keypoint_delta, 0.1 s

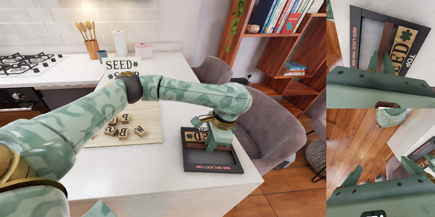R 336 180 2, 0 100 0, -83 0 56, 110. L 167 403 278, -7 100 0, 4 0 100, 17. Base. Head 34 39. Camera 434, 0 63 77, 100 0 0

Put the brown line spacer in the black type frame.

R500500500 L502502499501500484502500518 B500500500
